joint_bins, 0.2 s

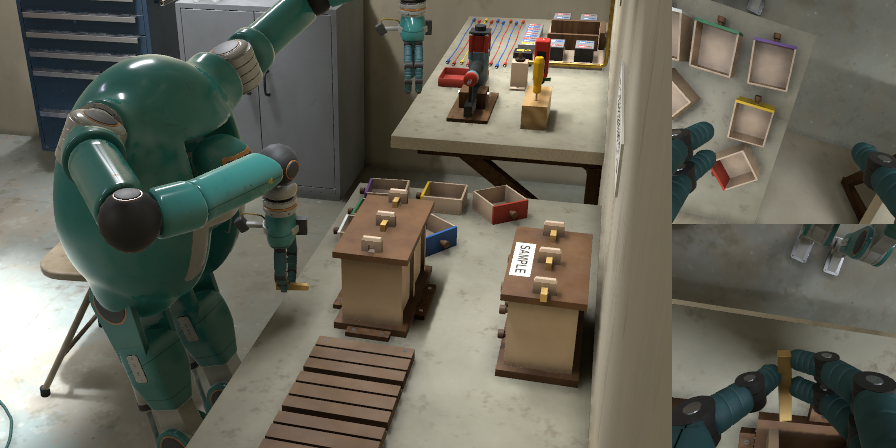R joints 80 62 -66 124 89 -87 -34, 361 -149 78, -2 5 -100, -38 92 5, 4, tips 0 -10 145, 12 11 146, -12 10 146. L joints 109 107 -81 101 111 -103 -47, 357 471 284, 1 -1 -100, -41 91 -1, 103, tips 0 61 146, 12 -60 146, -12 -60 146. Torso joints 479. Base. Camera 1092 -1368 885, -41 80 -44, 90 45 -2

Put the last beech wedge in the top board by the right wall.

142 133 140 120 152 112 66 0 128 128 128 128 128 128 128 128 128 128 128 128 128 128 128 128 210 128 128 128 128 128 128 128 128 128 128 128 128 128
